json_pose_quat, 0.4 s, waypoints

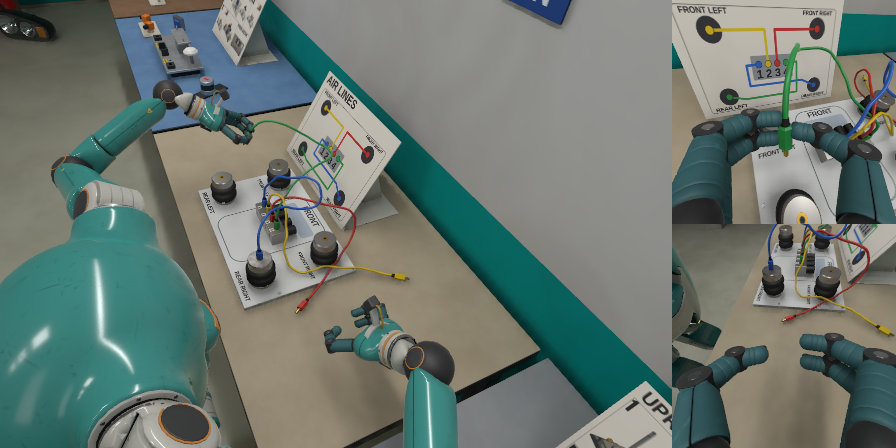R 408 -76 948, -15 80 -58, 98 19 0, 30, tips 0 -24 130, 12 23 130, -12 23 130. L 415 544 980, 81 -27 -52, -29 -96 6, 6, tips 0 14 128, 12 -9 130, -12 -10 130. Base. Camera 162 -477 1668, 33 63 -70, 91 -41 6
{"right": {"position": [0.408, -0.076, 0.948], "rotation": [0.355, -0.566, -0.684, -0.293], "gripper": 0.030, "thumb": [0.000, -0.024, 0.130], "index": [0.012, 0.023, 0.130], "middle": [-0.012, 0.023, 0.130]}, "left": {"position": [0.415, 0.544, 0.980], "rotation": [0.094, 0.865, -0.112, 0.480], "gripper": 0.006, "thumb": [0.000, 0.014, 0.128], "index": [0.012, -0.009, 0.130], "middle": [-0.012, -0.010, 0.130]}, "base": [0.000, 0.000, 0.000]}

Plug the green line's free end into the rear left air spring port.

{"right": {"position": [0.409, -0.076, 0.948], "index": [0.012, 0.024, 0.131], "middle": [-0.012, 0.024, 0.130]}, "left": {"position": [0.341, 0.528, 0.941], "rotation": [0.139, 0.719, -0.193, 0.653], "gripper": 0.000, "thumb": [0.000, -0.001, 0.118], "index": [0.012, 0.004, 0.122], "middle": [-0.012, 0.005, 0.122]}}
